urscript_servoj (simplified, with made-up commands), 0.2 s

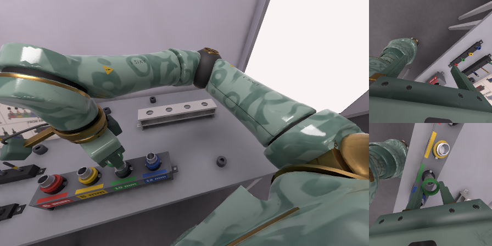R joints 104 11 -78 111 -133 125 -49, 392 17 1027, 13 2 -99, 95 27 13, 41. L joints 154 88 -108 126 -139 163 -109, 313 402 1113, 0 1 -100, 98 19 0, 110. Torso joints 274. Base. Head -34 46. Camera 159 -45 1311, 58 -39 -72, -56 -83 0
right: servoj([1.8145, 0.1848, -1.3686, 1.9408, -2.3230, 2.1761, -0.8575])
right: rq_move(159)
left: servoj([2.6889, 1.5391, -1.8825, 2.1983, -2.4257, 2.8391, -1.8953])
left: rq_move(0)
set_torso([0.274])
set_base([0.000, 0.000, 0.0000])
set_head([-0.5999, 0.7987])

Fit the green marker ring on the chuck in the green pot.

right: servoj([1.7945, 0.1884, -1.3744, 1.9537, -2.3403, 2.1558, -0.8380])
right: rq_move(182)
left: servoj([2.6896, 1.5409, -1.8825, 2.1979, -2.4269, 2.8402, -1.8978])
set_base([0.000, 0.000, -0.0002])
